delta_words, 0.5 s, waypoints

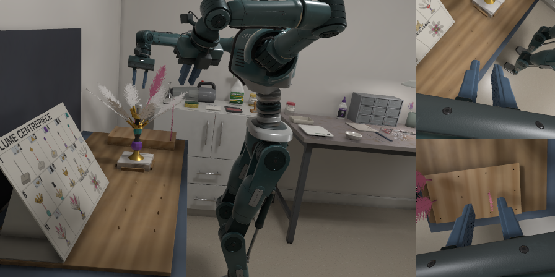R -275 274 1553, -3 97 -26, -99 -6 -13, 32. L -41 140 955, -26 83 50, 88 -1 47, 18. Base. Camera 548, 3 30 95, 99 -11 0

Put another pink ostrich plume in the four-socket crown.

R left 11 down 29 away 15 tipaway 1 cw 5 tipright 4 L right 0 B500500500
